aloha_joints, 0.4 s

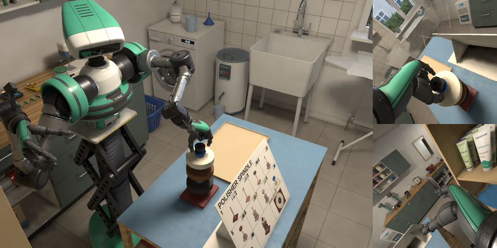R joints 12 44 62 133 63 -97 82, 342 -461 518, 81 49 -32, 51 -86 -3, 96, tips 15 -12 123, 21 106 124, 4 106 125, -13 107 122, -28 104 102. L joints 104 3 -100 72 75 -107 125, 520 1 272, 1 0 -100, -48 -88 0, 38, tips 15 -10 125, 15 -84 126, 6 -43 74, -10 -40 66, -22 -39 60. Torso joints 386. Base. Camera 1018 -836 1076, -45 68 -58, 84 55 -2
[1.807, 0.054, -1.754, 1.261, 1.310, -1.871, 2.188, 0.40, 0.015, -0.010, 0.125, 0.015, -0.084, 0.126, 0.006, -0.043, 0.074, -0.010, -0.040, 0.066, -0.022, -0.039, 0.060, 0.214, 0.775, 1.082, 2.314, 1.106, -1.693, 1.429, 1.00, 0.015, -0.012, 0.123, 0.021, 0.106, 0.124, 0.004, 0.106, 0.125, -0.013, 0.107, 0.122, -0.028, 0.104, 0.102, 0.386, 0.000, 0.000, 0.000]

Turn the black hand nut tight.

[1.809, 0.064, -1.752, 1.274, 1.306, -1.857, 2.154, 0.31, 0.015, -0.016, 0.125, 0.015, -0.076, 0.126, 0.006, -0.043, 0.074, -0.010, -0.040, 0.065, -0.021, -0.039, 0.060, 0.214, 0.775, 1.081, 2.314, 1.106, -1.693, 1.429, 1.00, 0.015, -0.012, 0.123, 0.021, 0.106, 0.124, 0.004, 0.106, 0.125, -0.013, 0.107, 0.122, -0.028, 0.104, 0.102, 0.386, 0.000, 0.000, 0.000]
